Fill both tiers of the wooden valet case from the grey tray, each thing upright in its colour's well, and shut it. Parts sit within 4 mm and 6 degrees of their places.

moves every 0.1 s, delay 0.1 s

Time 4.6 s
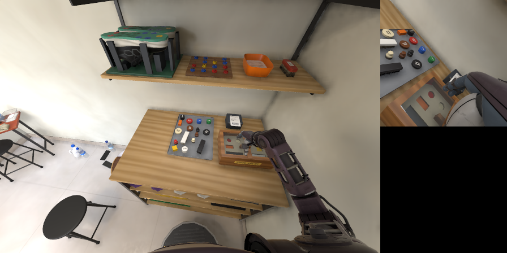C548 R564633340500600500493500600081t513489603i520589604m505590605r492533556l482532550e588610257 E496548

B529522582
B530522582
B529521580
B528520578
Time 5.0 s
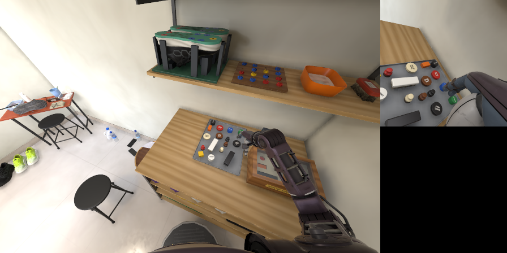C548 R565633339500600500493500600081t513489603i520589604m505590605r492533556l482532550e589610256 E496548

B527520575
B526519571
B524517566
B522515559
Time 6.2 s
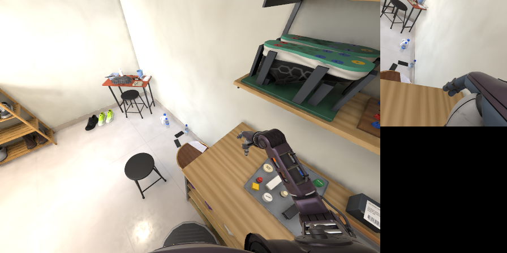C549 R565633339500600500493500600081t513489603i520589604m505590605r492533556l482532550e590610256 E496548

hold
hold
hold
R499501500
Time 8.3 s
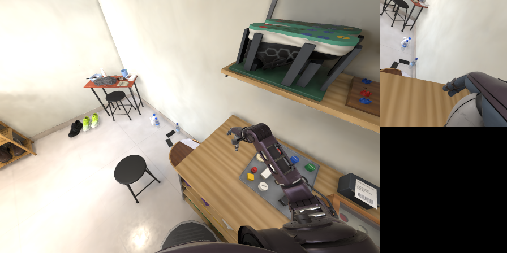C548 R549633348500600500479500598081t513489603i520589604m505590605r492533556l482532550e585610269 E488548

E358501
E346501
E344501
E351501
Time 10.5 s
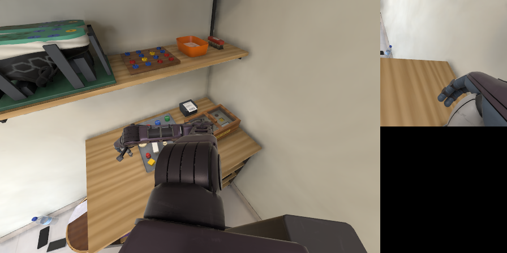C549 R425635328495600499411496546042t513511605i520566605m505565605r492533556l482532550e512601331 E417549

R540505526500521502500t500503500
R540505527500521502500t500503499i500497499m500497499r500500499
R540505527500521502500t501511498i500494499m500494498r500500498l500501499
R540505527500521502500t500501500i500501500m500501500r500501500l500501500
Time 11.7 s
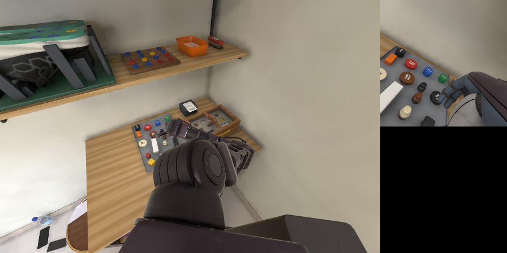C549 R472641361486599505476491597035t513516604i520563605m505563605r492534556l482533550e544604308 E417549

R539505526500521502500
R539505527499521502500
R539504527499521502500e501502496
R538504526500521502500e500502499
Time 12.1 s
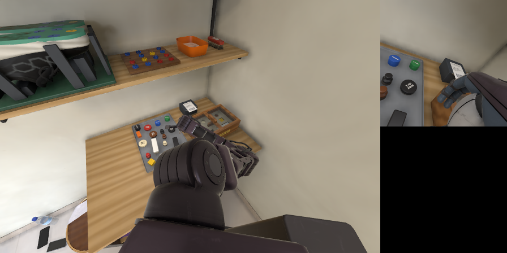C549 R488643372485598508505493600035t513516604i520563605m505563605r492534556l482533550e546606303 E417549

R538504526500521502500e498502500
R538504526500521502500e496503502
R537504526500521502500e494502505
R537505526500521502500
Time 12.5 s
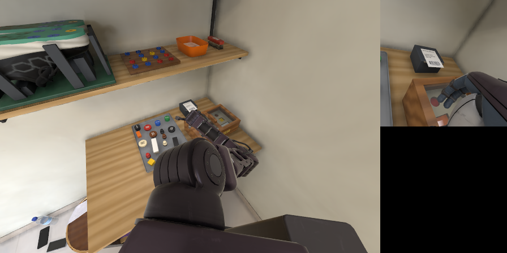C549 R503645383484598512533494594035t513516604i520563605m505563605r492534556l482533550e546606302 E417549

R538504526500520502500
R539504526500521502500
R538504526500521502500
R537504526500521502500
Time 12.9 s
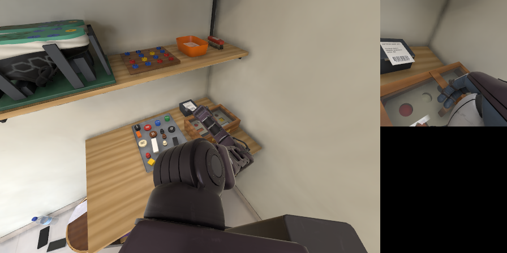C549 R519647394484598515559497581035t513516604i520563605m505563605r492534556l482533550e543607306 E417549

R537504526500520502500
R535503525500519501500
R528502520500516501500
R520501514500512501500
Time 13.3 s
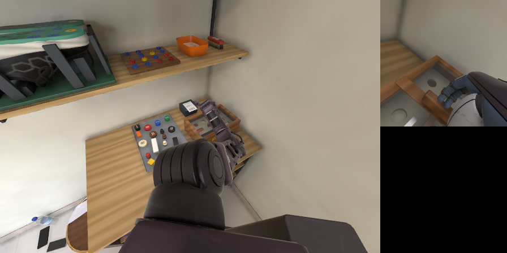C549 R533649404486597518578499563035t513516604i520563605m505563605r492534556l482533550e538605313 E417549

R514500509500508500500
R510500506500506500500
R505500503
R501500501
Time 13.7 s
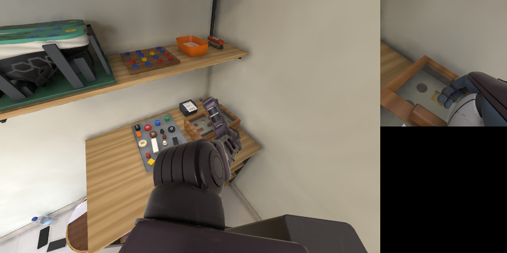C549 R539649408487597520584501554035t513516604i520563605m505563605r492534556l482533550e535603318 E417549

hold
hold
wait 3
R498498498
hold
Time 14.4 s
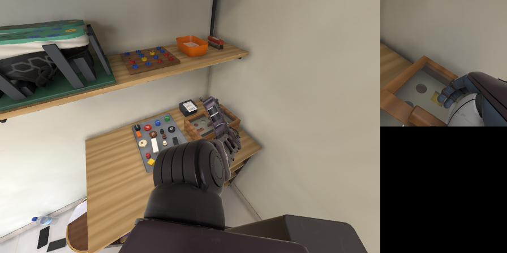C549 R539649408487597520585500553035t513516604i520563605m505563605r492534556l482533550e535603319 E417549

hold
hold
R499509497501501500500
R499519496e497503499
R499523496
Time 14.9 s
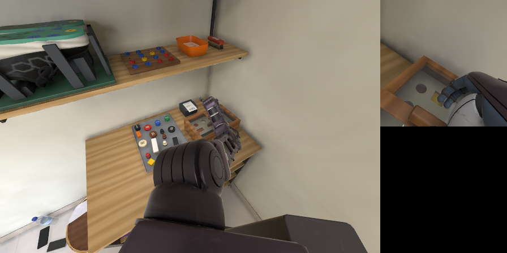C549 R539650408487597520585500553035t513516604i520563605m505563605r492534556l482533550e535603318 E417549

R499518497
R499510498
hold
hold
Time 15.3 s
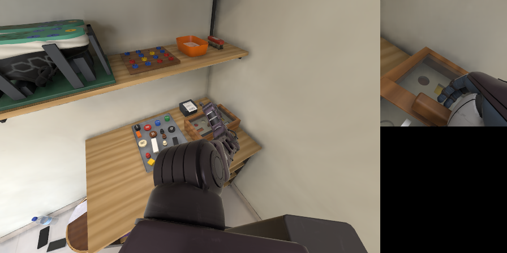C549 R539657407487597521585500553035t513516604i520563605m505563605r492534556l482533550e533604318 E417549

Rt500505500i500495500m500495500
hold
Rt500505500i500495500m500495500
Rt500504500i500495500m500495500
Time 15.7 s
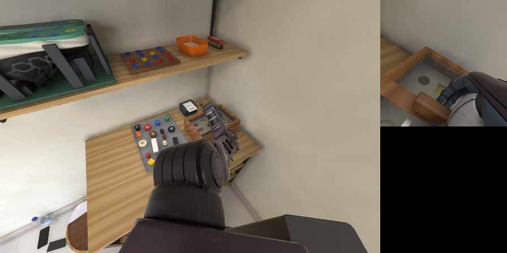C549 R539658407487597521585500553027t513520604i520559605m505559605r492534556l482533550e533604318 E417549

Rt500504500i500495500m500495500
Rt500504500i500495500m500495500
Rt500504500i500495500m500495500
Rt500504500i500495500m500495500
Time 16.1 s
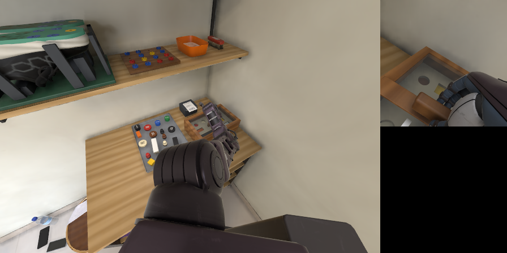C549 R539657407487597521585500553017t513524605i520553605m505553605r492534556l482533550e533604318 E417549

Rt500501500i500499500m500499500
Rt501510497i499496499m500496498r500500499l500500499
Rt502520493i498492497m500492496r500500497l501500498
Rt502524490i498489495m499489494
Rr500500497l501500498
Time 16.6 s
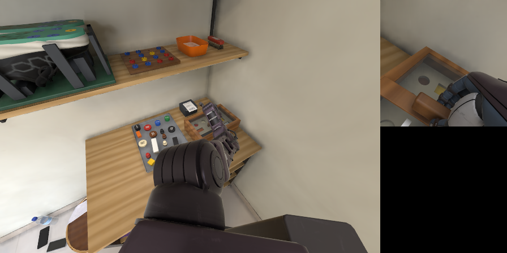C549 R539657407487597521585500553013t513526604i519552605m506552605r492534554l482533549e533604318 E417549

Rt502523491i499488496m499488495l500500498
R499499498r500500498l500500498
Rr500500498l500500498
hold
Rr500500498l500501498
R498495499
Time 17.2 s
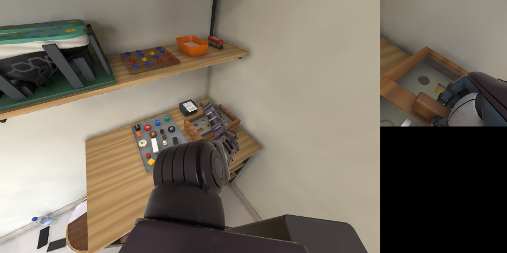C549 R539658407487597521585500553013t513526604i520551605m505551605r492533550l482533546e533605318 E417549

R499486499
R499477499r500501499l500501498
R499470498
R499465498
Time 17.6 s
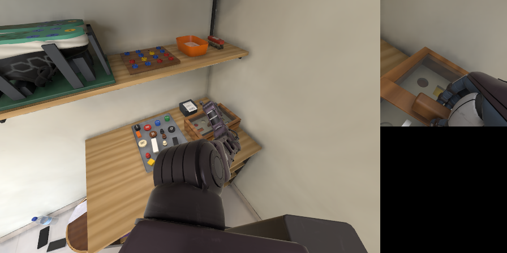C549 R539654407487597521585500553013t513526604i520551605m505551606r492534549l482534544e535604317 E417549

R498463499m500488494r500501499
R494465497
R488469492
R480474487500497500500e513491498
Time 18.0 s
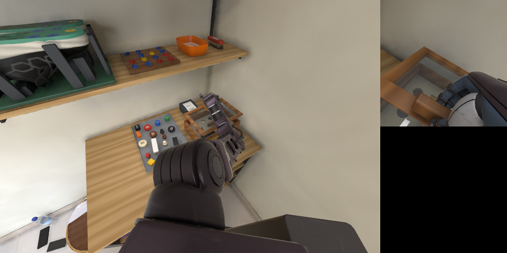C549 R539641407487597521585500553013t512526604i520551605m506551606r492535548l482535543e538601317 E417549

R472481482500492500500t503524491r499501499e523482496
R466490477500488500500e526480494
R463497474500486500500e520487493
R460502473500485500500e513494493
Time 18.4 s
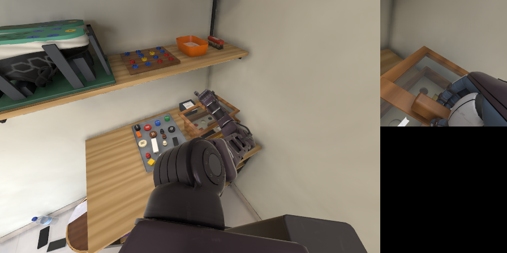C549 R529634401486597520580500560013t513526604i521551605m506551605r491536547l482535542e546597315 E417549

R459504473499486500500e508496495
R459506473499487501500e505497497
R459506473500487501500e503497499
R460506473500487500500e501497501
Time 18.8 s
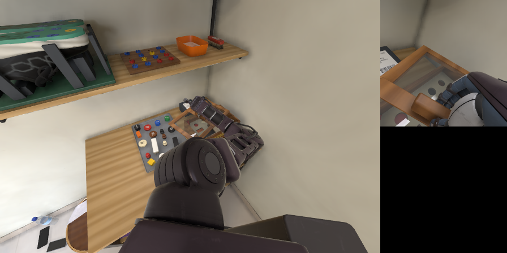C549 R514635391482597517568500574013t513526604i521551605m506551606r491536547l482535542e550595313 E417549

R460505474500488500500t504524490e499496504
R460505474500488500500e497496507
R460505474500488501500e496496509
R461505474499487500500e495496510
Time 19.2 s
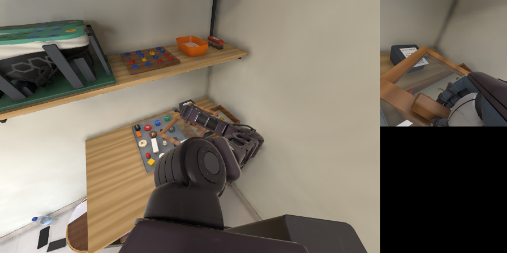C549 R499638381480597514555499584013t513526604i521551605m506551605r491536547l482535542e550594314 E417549

R460505474499487500500e492495513
R461505474500488500500e490493516
R460505474500488501500e487492519
R460505474500488501500e484491521
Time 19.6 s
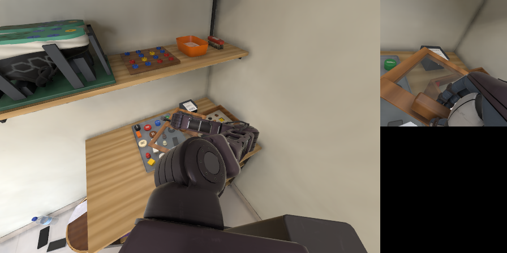C549 R483641371478597510540499592013t513526604i521551605m506551605r491536547l482535542e547592318 E417549

R460505474500487500500e481491522
R460505474500488500500e477491523
R460505474499488500500e474491524
R460505474499488500500e470492524
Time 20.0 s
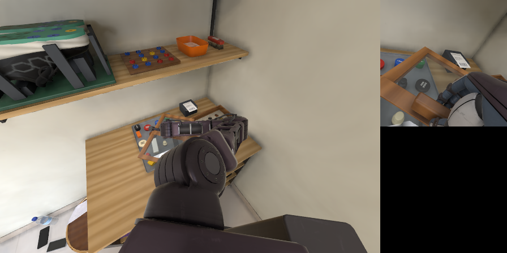C549 R468644361476597507524499597013t513526604i521551605m506551605r491536547l482535542e539589327 E417549

R461505474500487500500e468492522
R461505474500487500500e466494519
R461505474500487500500e464497515
R461505474499488500500e465501511
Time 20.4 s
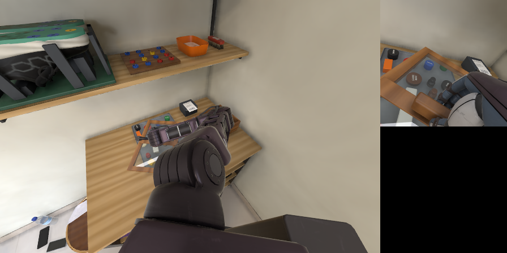C549 R453646351476597502507499600013t514526604i521551605m506551605r491536547l482535542e527586335 E417549

R461505474499488501500e465505507
R461505474500488501500e466509504
R461505474500488500500e469513499
R461504474500488500500e471519493
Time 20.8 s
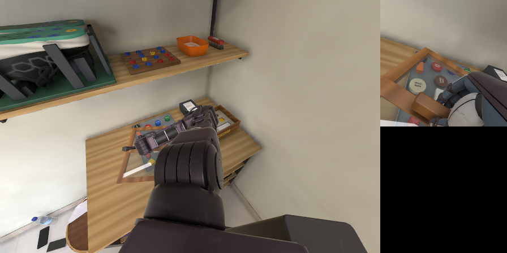C549 R438649341476597498491499600013t514526604i521551605m506551605r491536547l482535542e513589338 E417549

R461504474499487500500e473522489
R461505474499487501500e474522487
R461506474500487501500e473521485
R462509474500487501500e473520484
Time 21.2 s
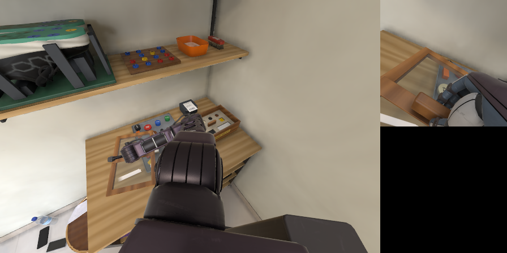C549 R422652331477597494474500597013t514526604i521551605m506551605r491536547l482535542e502597334 E417549

R463513475500486500500e474518484
R466518477500486500500e476516483
R470524480500488501500e479514483
R476529483500492501500
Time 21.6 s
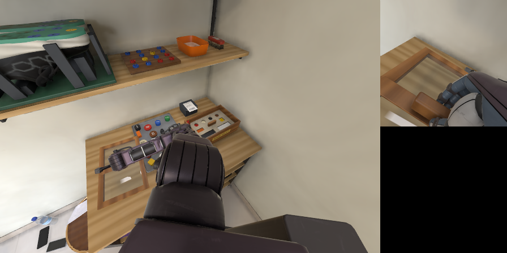C549 R408657322478597490457500590013t514526604i521551605m506551605r491536547l482535542e492605328 E417549

R482532487500496501500
R488534490
R493536493
R497534496500500500500
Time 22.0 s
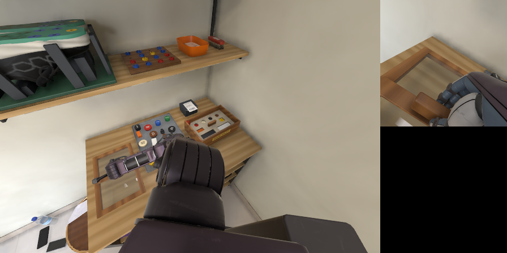C549 R400670317479597488450500587013t514526604i521551605m506551605r491536547l482535542e485611320 E417549

R499528498
R501518499t502512496i498494498m499494497
R501508499t499500500i500499500m500499500
Rt500498500i500503500m500503500
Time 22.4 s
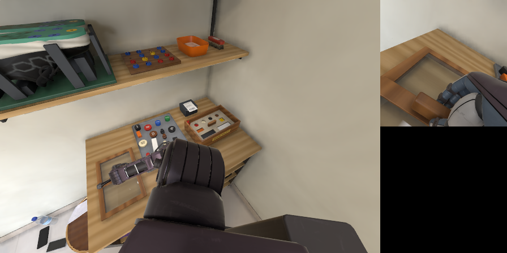C549 R398681316478597488450499587013t514526604i520551605m506551605r491536547l482535542e482615314 E417549

Rt500496500i501504500m500505501
R502504499t500491500i500511500m500512501r500500501l500500501
Rt500490500i500510500m500516502r501497503l500498504
Rt499494500i499507500m500517502r500498505l500499503
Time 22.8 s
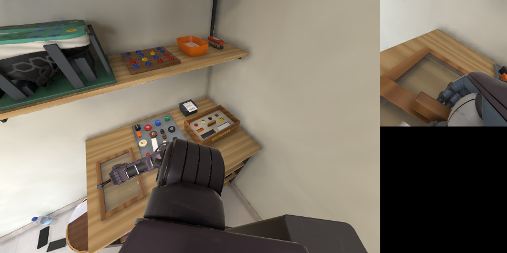C549 R398682316478597488450499587022t513520605i521557606m506553603r491536547l482535543e482615314 E417549

Rt499498500m499515502r500499503l501499505
Rm499502500r500500502
Rt500501500r500500502l501499503
Rm500498501
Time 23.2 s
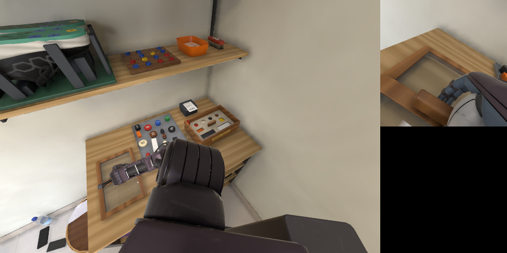C549 R398682316478597488450499587039t513514605i520563606m505567605r492534552l482533548e482615313 E417549

Rm500498501r500500502l500500501
Rm500497501r500500502l500500501
Rm500497500
Rm500496500r500500501
R500499498
R499487498m499496500
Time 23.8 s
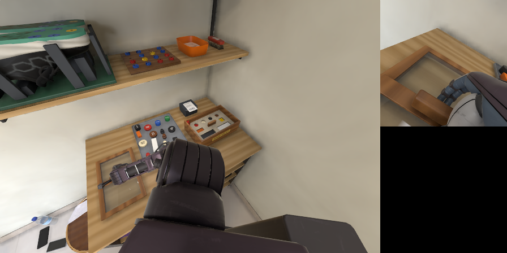C549 R398682316478597489450499587036t513515605i520563606m506565606r492533555l482533550e482615313 E417549

R498473499t500501500i500499500e502491514
R498461499t500506499i500496499m500497499l500500499e503487518
R499458499t500502500i500498500m501500500l501500500e503487518
R500462499l500500501e503489514
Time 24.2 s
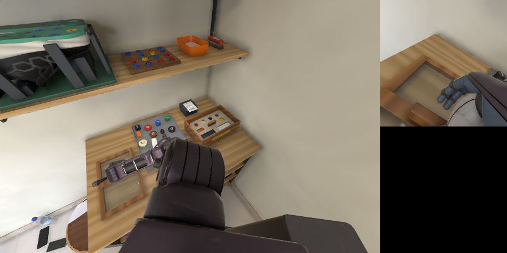C549 R398671316478597488450499587030t513518604i520561605m505561605r492533555l482533550e483613317 E417549

R500472499m500501500l500500501e502491511
R500484499t500499500
hold
hold
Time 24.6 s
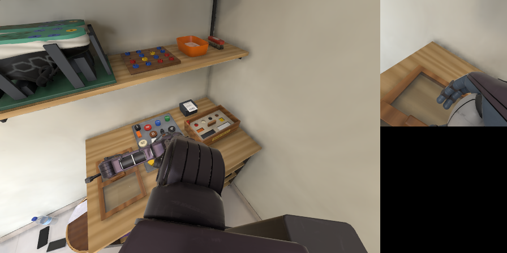C549 R398662316478597488450500587032t513517605i520561606m505561605r492533555l482533551e483609322 E417549

hold
hold
hold
R501500499
hold
R501500499
R501500499
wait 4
R502498500499500500500e504502498
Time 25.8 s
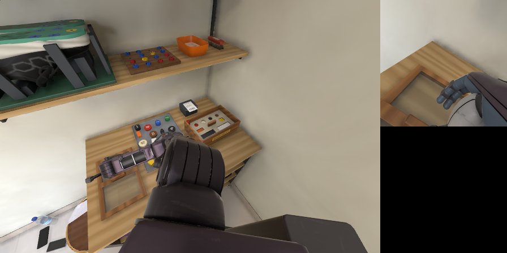C549 R398662316479597488450500587032t513517604i520561606m505561605r492533555l482533551e483609322 E417549

R503497502498499499500e507505497
R505496504496499498500e510507495
R507495507496499498500e512508494
R510494510495499498500e515508493
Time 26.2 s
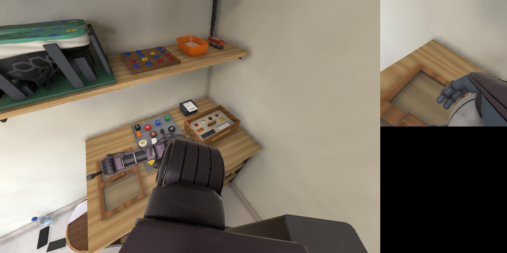C549 R399661317480597484449504586032t513517604i520561606m505562605r492533555l482533551e486611321 E417549

R514494514495498498500e518509493
R519493519495498498500e521510491
R524493525495498498500e524510490
R530493531496499499500e527510489
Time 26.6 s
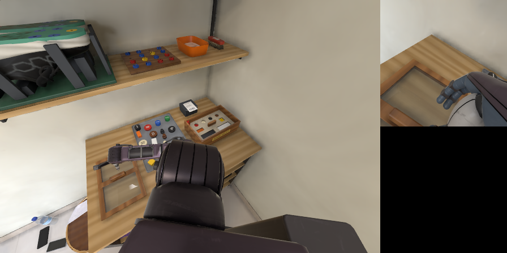C549 R405658323483596477448511584032t513517604i520561606m505562605r492533555l482533551e493614318 E417549

R537493536497499499500e530509489
R544492540e532507488
R552492543501500499500e534505487
R559491546503500499500e535504487
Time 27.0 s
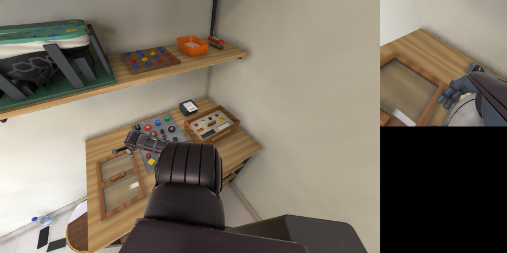C549 R421656338485595473447515583032t513517604i520561606m505562605r492533555l482533551e504618313 E417549

R563489545504500499500e535502487
R567488544506501498500e534500487
R568486539508501498500e533497488
R568485535509501497500e532496488
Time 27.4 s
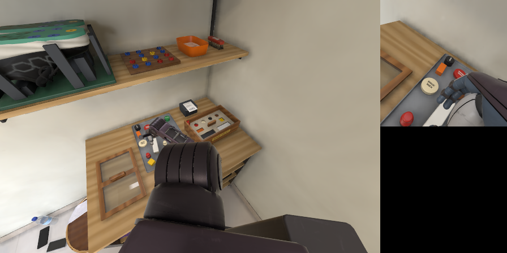C549 R446651356486597479447511584032t513517604i520561606m505562605r492533555l482533551e518619308 E417549

R566483531509501496500e529495489
R560483525508501496500e524495490
R552484520508500496500e521494492
R542486514507500496500e517495493
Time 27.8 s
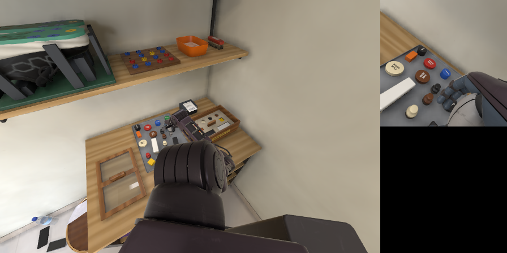C549 R471645368490599490448503586032t513517604i520561606m505562605r492533555l482533551e529617304 E417549

R531488510505500497500e512496496
R519493505503501498500
R509497502
R501499500501500499500
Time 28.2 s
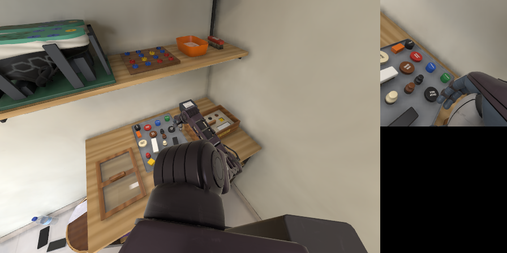C549 R483641372493600496449500586032t513517604i520561606m505562605r492533555l482533551e535615301 E417549

hold
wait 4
R498499499
hold
hold
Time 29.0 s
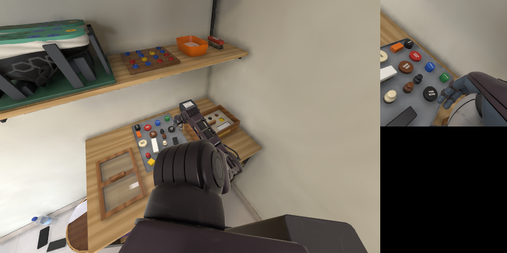C549 R483641372493600497449500586032t513517604i520561606m505562605r492533555l482533551e535615301 E417549

hold
B498499500
B490493501
B477484503
B465476504
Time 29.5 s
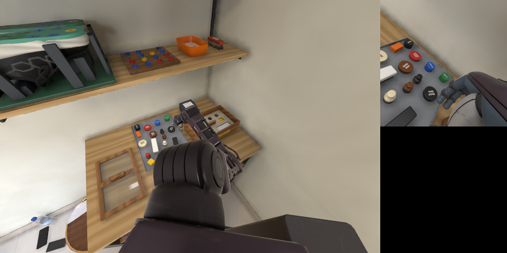C549 R483641373494600497449500586032t513517604i520561606m505562605r492533555l482533551e536615302 E417549

B461473504
B463475504
B472481503
R493498495 B485489502
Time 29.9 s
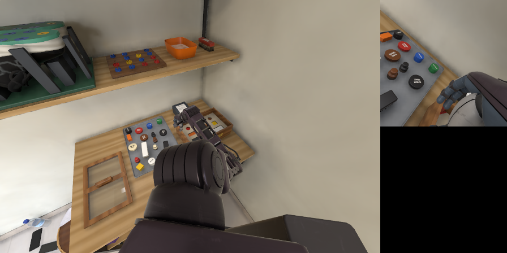C549 R482641372493600496449500586032t513517604i520561606m505562605r492533555l482533551e533615300 E417549

hold
hold
hold
hold
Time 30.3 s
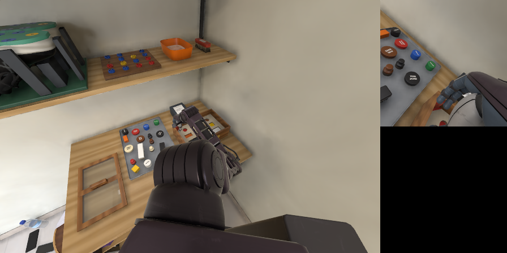C549 R482641372494600497448500586032t513517604i520561606m505562605r492533555l482533551e535615301 E417549

hold
hold
hold
hold
